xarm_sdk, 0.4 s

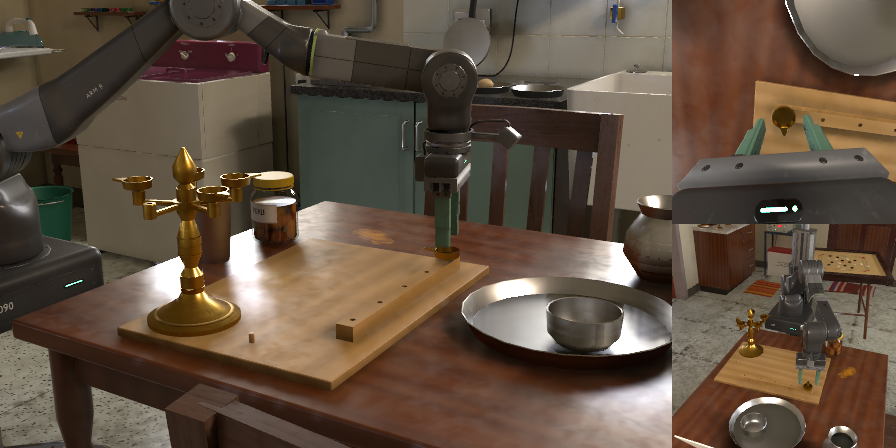R 732 289 822, 0 0 -100, 28 -96 0, 54. Base. Camera 1293 -809 1181, -55 79 -27, 83 56 -2
arm.set_servo_cartesian([731.7, 289.0, 822.1, 179.9, -0.1, 16.4])
arm.set_gripper_position(417)
base.move(0.0, 0.0, 0.0)

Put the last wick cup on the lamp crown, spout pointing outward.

arm.set_servo_cartesian([732.4, 288.5, 797.2, 179.8, 0.0, 11.7])
